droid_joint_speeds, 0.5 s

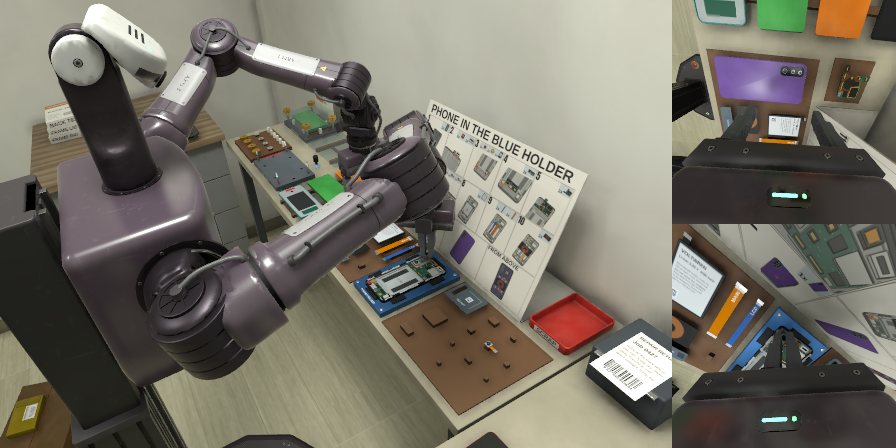R joints 105 -2 -117 64 -72 24 112, 555 20 43, 1 -1 -100, 71 -70 1, 5. L joints 125 34 -131 94 -68 27 55, 527 223 96, -1 0 -100, 100 0 -1, 81. Torso joints 676. Base. Camera 75 -651 723, 31 75 -58, 88 -45 -11

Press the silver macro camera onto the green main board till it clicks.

[-0.03, -0.01, 0.00, -0.01, 0.01, -0.02, 0.01, 0.95, 0.00, 0.00, 0.00, 0.00, 0.00, 0.00, 0.00, 0.26, 0.000, 0.000, 0.000, 0.000]
